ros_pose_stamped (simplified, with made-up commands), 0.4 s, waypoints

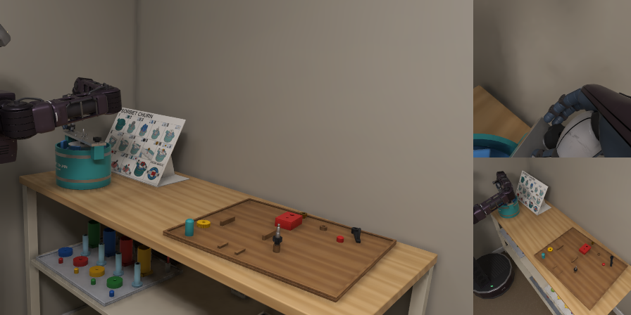R 479 146 208, 0 0 -100, 14 99 0, 35, tips 13 16 104, 20 62 106, 6 65 106, -8 34 55, -18 33 50. Base. Camera -712 -1385 547, 83 51 -22, 53 -84 7
pose: {position: {x: 0.4792, y: 0.1455, z: 0.2084}, orientation: {x: 0.072, y: 0.997, z: 0.002, w: 0.001}}
gripper: {position: 0.0348}
thumb: {thumb_x: 0.0134, thumb_y: 0.0164, thumb_z: 0.1045}
index: {index_x: 0.0200, index_y: 0.0623, index_z: 0.1056}
middle: {middle_x: 0.0059, middle_y: 0.0653, middle_z: 0.1060}
ring: {ring_x: -0.0081, ring_y: 0.0338, ring_z: 0.0552}
little: {little_x: -0.0179, little_y: 0.0326, little_z: 0.0499}
base: {forward: 0.0000, left: 0.0000, turn_left: 0.000}

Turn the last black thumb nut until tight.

pose: {position: {x: 0.5155, y: 0.1549, z: 0.2068}, orientation: {x: 0.073, y: 0.997, z: 0.000, w: 0.000}}
gripper: {position: 0.0328}
thumb: {thumb_x: 0.0124, thumb_y: 0.0164, thumb_z: 0.1045}
index: {index_x: 0.0201, index_y: 0.0627, index_z: 0.1054}
middle: {middle_x: 0.0047, middle_y: 0.0625, middle_z: 0.1051}
ring: {ring_x: -0.0081, ring_y: 0.0338, ring_z: 0.0553}
little: {little_x: -0.0177, little_y: 0.0326, little_z: 0.0499}
